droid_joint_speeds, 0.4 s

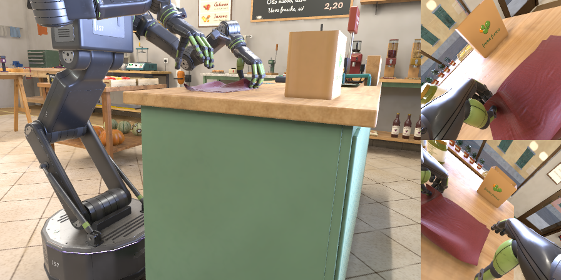R joints 73 35 -71 102 42 -82 62, 566 -118 957, 6 1 -100, 100 0 6, 96, tips 15 -11 123, 21 105 124, 4 105 126, -13 106 121, -28 102 103. L joints 52 13 -33 73 26 -78 15, 646 120 894, -1 1 -100, -98 22 1, 11, tips 17 -42 119, 21 -63 123, 4 -71 124, -13 -72 122, -28 -74 109. Torso joints 410. Camera 1068 -929 948, -46 86 -23, 88 48 2

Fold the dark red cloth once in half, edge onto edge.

[0.00, 0.00, 0.00, 0.00, 0.00, 0.00, 0.00, 0.00, 0.000, 0.000, 0.000, 0.000, 0.000, 0.000, 0.000, 0.000, 0.000, 0.000, 0.000, 0.000, 0.000, 0.000, 0.000, 0.01, -0.01, 0.00, -0.03, 0.00, 0.01, -0.01, 0.76, -0.004, 0.019, 0.006, 0.000, -0.003, 0.000, 0.000, 0.004, 0.002, 0.000, 0.013, 0.001, 0.000, 0.013, 0.000, 0.000]
